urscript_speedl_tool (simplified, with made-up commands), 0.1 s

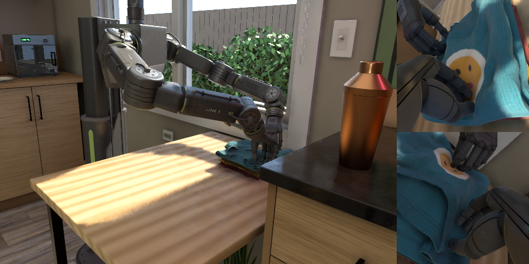R 204 370 937, 0 100 0, 76 0 65, 20, tips 12 23 104, 18 55 105, 3 56 105, -11 56 102, -23 58 92. L 266 379 1080, 8 99 -9, 33 6 94, 5, tips 13 -30 104, 18 -48 105, 3 -48 105, -11 -44 102, -23 -46 92. Base. Camera 421, 1 28 96, 100 -2 0

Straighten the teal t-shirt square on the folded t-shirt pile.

right: speedl(in_tool([0.000, -0.002, -0.012, 0.00, 0.00, 0.00]), a=5)
right: rq_move(177)
right: set_thumb([0.000, 0.000, 0.000])
right: set_index([0.000, 0.000, 0.000])
right: set_middle([0.000, 0.000, 0.000])
right: set_ring([0.000, 0.000, 0.000])
right: set_little([0.000, 0.000, 0.000])
left: speedl(in_tool([-0.006, -0.009, -0.021, 0.00, 0.00, 0.00]), a=5)
left: rq_move(181)
left: set_thumb([-0.001, 0.019, -0.010])
left: set_index([0.005, -0.018, -0.009])
left: set_middle([0.000, -0.019, -0.009])
left: set_ring([0.000, 0.006, -0.011])
left: set_little([-0.001, -0.022, 0.000])
set_base([0.000, 0.000, 0.00])
